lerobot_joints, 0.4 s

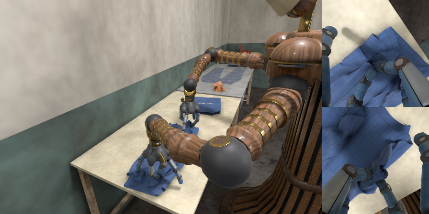R joints 29 96 -107 119 86 -72 -90, 540 -29 896, 1 1 -100, -100 1 -1, 1, tips 0 -12 176, 116 0 177, 0 8 173, -116 0 177. L joints 74 85 -106 117 78 -78 -46, 560 407 845, 0 0 -100, 1 100 0, 0, tips 0 12 175, 115 0 177, 1 -7 173, -116 0 177. Torso joints 293. Base. Camera 219 1002 1492, 42 -82 -39, -90 -43 -6
{"right_j1.pos": 29.3, "right_j2.pos": 96.1, "right_j3.pos": -106.7, "right_j4.pos": 119.3, "right_j5.pos": 86.4, "right_j6.pos": -72.1, "right_j7.pos": -89.7, "right_grip.pos": 1, "right_thumb_x.pos": 0.0, "right_thumb_y.pos": -12.4, "right_thumb_z.pos": 176.0, "right_index_x.pos": 116.0, "right_index_y.pos": -0.3, "right_index_z.pos": 176.8, "right_middle_x.pos": 0.3, "right_middle_y.pos": 8.4, "right_middle_z.pos": 173.1, "right_ring_x.pos": -115.9, "right_ring_y.pos": -0.1, "right_ring_z.pos": 177.1, "left_j1.pos": 74.3, "left_j2.pos": 85.2, "left_j3.pos": -105.6, "left_j4.pos": 116.8, "left_j5.pos": 78.2, "left_j6.pos": -78.1, "left_j7.pos": -45.9, "left_grip.pos": 0, "left_thumb_x.pos": 0.0, "left_thumb_y.pos": 12.0, "left_thumb_z.pos": 175.5, "left_index_x.pos": 115.3, "left_index_y.pos": 0.0, "left_index_z.pos": 177.3, "left_middle_x.pos": 0.6, "left_middle_y.pos": -6.8, "left_middle_z.pos": 172.8, "left_ring_x.pos": -115.7, "left_ring_y.pos": 0.1, "left_ring_z.pos": 177.0, "t1.pos": 293.4, "forward.pos": 0.0, "left.pos": 0.0, "turn_left.pos": 0.0}

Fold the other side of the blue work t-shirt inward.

{"right_j1.pos": 30.3, "right_j2.pos": 97.5, "right_j3.pos": -106.4, "right_j4.pos": 126.0, "right_j5.pos": 86.0, "right_j6.pos": -72.0, "right_j7.pos": -84.2, "right_grip.pos": 0, "right_thumb_x.pos": 0.0, "right_thumb_y.pos": 6.3, "right_thumb_z.pos": 163.2, "right_index_x.pos": 116.0, "right_index_y.pos": -0.4, "right_index_z.pos": 176.8, "right_middle_x.pos": 0.3, "right_middle_y.pos": -15.4, "right_middle_z.pos": 155.1, "right_ring_x.pos": -115.9, "right_ring_y.pos": -0.1, "right_ring_z.pos": 177.1, "left_j1.pos": 74.3, "left_j2.pos": 85.3, "left_j3.pos": -105.5, "left_j4.pos": 116.9, "left_j5.pos": 78.3, "left_j6.pos": -78.2, "left_j7.pos": -45.9, "left_grip.pos": 0, "left_thumb_x.pos": 0.0, "left_thumb_y.pos": -5.9, "left_thumb_z.pos": 163.2, "left_index_x.pos": 115.3, "left_index_y.pos": 0.0, "left_index_z.pos": 177.3, "left_middle_x.pos": -0.4, "left_middle_y.pos": 16.7, "left_middle_z.pos": 155.2, "left_ring_x.pos": -115.7, "left_ring_y.pos": 0.0, "left_ring_z.pos": 176.8, "t1.pos": 291.7, "forward.pos": 0.0, "left.pos": 0.0, "turn_left.pos": 0.0}
